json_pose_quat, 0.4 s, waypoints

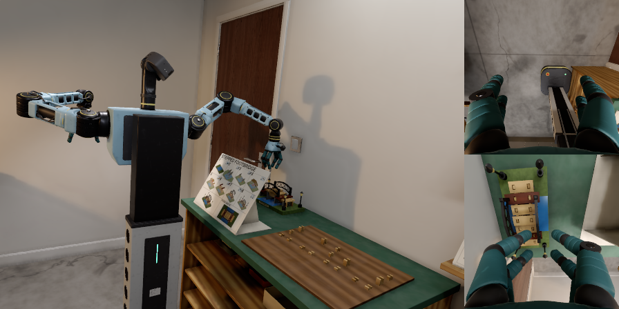R -26 -654 222, 1 0 -100, 1 100 0, 29, tips 18 -22 131, 19 23 131, -19 22 131, -19 -23 131. L 449 208 280, 0 0 -100, 0 -100 0, 112, tips 19 66 131, 19 -66 131, -19 -66 131, -19 66 131. Base. Camera -1324 402 567, 84 -52 -18, -51 -85 9
{"right": {"position": [-0.026, -0.654, 0.222], "rotation": [0.006, 0.004, 1.000, -0.001], "gripper": 0.029, "thumb": [0.018, -0.022, 0.131], "index": [0.019, 0.023, 0.131], "middle": [-0.019, 0.022, 0.131], "ring": [-0.019, -0.023, 0.131]}, "left": {"position": [0.449, 0.208, 0.280], "rotation": [0.001, -1.000, -0.001, 0.000], "gripper": 0.112, "thumb": [0.019, 0.066, 0.131], "index": [0.019, -0.066, 0.131], "middle": [-0.019, -0.066, 0.131], "ring": [-0.019, 0.066, 0.131]}, "base": [0.000, 0.000, 0.000]}

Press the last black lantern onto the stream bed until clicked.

{"right": {"position": [-0.031, -0.651, 0.212], "rotation": [0.003, 0.004, 1.000, 0.003], "thumb": [0.018, -0.023, 0.131], "index": [0.019, 0.022, 0.131], "ring": [-0.019, -0.022, 0.131]}}
